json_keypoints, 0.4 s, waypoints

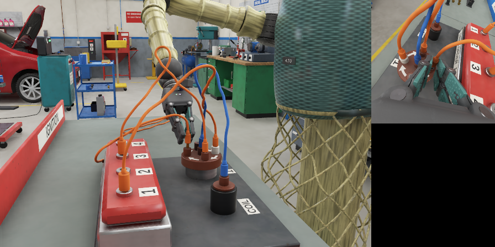R 722 119 126, 17 72 -67, 97 -24 0, 14. Base. Camera 1171 864 384, -50 -83 -25, -86 52 0
{"arm": {"points": [701.2, 32.9, 207.0, 705.2, 123.1, 126.0, 738.7, 114.9, 126.0]}, "base": [0.0, 0.0, 0.000]}

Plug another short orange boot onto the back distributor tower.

{"arm": {"points": [701.9, 32.0, 200.3, 713.1, 120.4, 119.3, 732.5, 115.7, 119.3]}, "base": [-0.1, 0.0, 0.000]}
